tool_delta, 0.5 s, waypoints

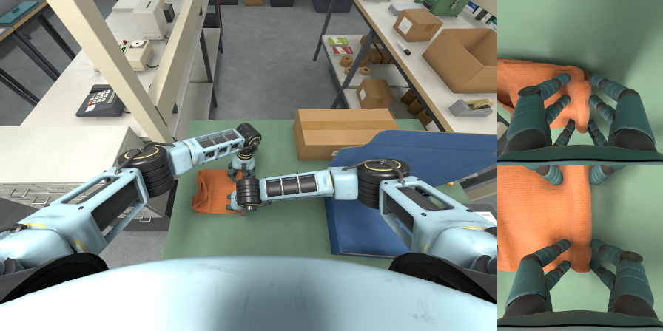R -30 674 216, -14 98 17, 99 14 0, 27, tips 18 -21 131, 19 22 131, -19 22 131, -19 -23 131. L -33 674 332, -14 98 -17, 99 14 0, 27, tips 18 21 131, 19 -22 131, -19 -23 131, -19 22 131. Base. Head 0 60. Camera 696, 0 87 50, 100 0 0

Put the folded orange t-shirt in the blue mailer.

R499496502500500500483t500509500i500491500m500491500r500508500 L500496502500500500481t500491500i500511500m500510500r500491500 E499500
